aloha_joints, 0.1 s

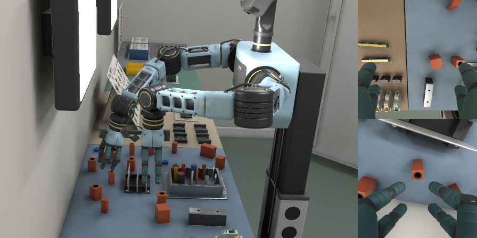R joints 84 8 -110 68 -100 58 140, 563 3 968, 25 7 -97, -29 96 0, 32, tips 19 -24 131, 19 24 131, -19 24 131, -19 -24 131. L joints 120 71 -124 120 -85 80 -45, 409 295 1101, 0 0 -100, 0 -100 0, 112, tips 19 66 131, 19 -66 131, -19 -66 131, -19 66 131. Torso joints 841. Base. Camera 436 1490 1722, -8 -93 -36, -100 6 6
[2.087, 1.237, -2.164, 2.087, -1.482, 1.404, -0.778, 1.00, 0.019, 0.066, 0.131, 0.019, -0.066, 0.131, -0.019, -0.066, 0.131, -0.019, 0.066, 0.131, 1.474, 0.139, -1.927, 1.190, -1.739, 1.011, 2.439, 0.28, 0.019, -0.024, 0.131, 0.019, 0.024, 0.131, -0.019, 0.024, 0.131, -0.019, -0.024, 0.131, 0.841, 0.000, 0.000, 0.000]

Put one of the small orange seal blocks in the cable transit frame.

[2.087, 1.237, -2.164, 2.087, -1.481, 1.404, -0.778, 1.00, 0.019, 0.066, 0.131, 0.019, -0.066, 0.131, -0.019, -0.066, 0.131, -0.019, 0.066, 0.131, 1.459, 0.132, -1.933, 1.176, -1.747, 0.998, 2.437, 0.29, 0.019, -0.024, 0.131, 0.019, 0.025, 0.131, -0.019, 0.024, 0.131, -0.019, -0.024, 0.131, 0.841, 0.000, 0.000, 0.000]
